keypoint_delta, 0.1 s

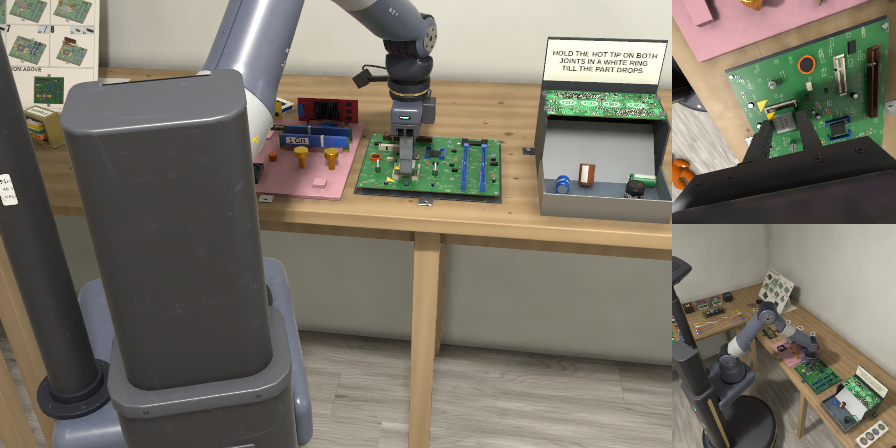R 103 627 1140, 0 100 0, 18 0 98, 36. Base. Camera 1469, -2 55 83, 100 3 0

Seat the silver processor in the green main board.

R500503501502499509498499490 B500500500
